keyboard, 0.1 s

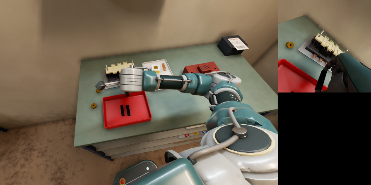R -63 517 349, -1 100 0, -22 0 98, 34, tips 15 12 124, 15 78 126, 6 45 63, -10 41 57, -21 41 52. Base. Head -24 57. Camera 605, 0 84 54, 100 0 0

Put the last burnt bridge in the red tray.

> d9 f10 s17 x15
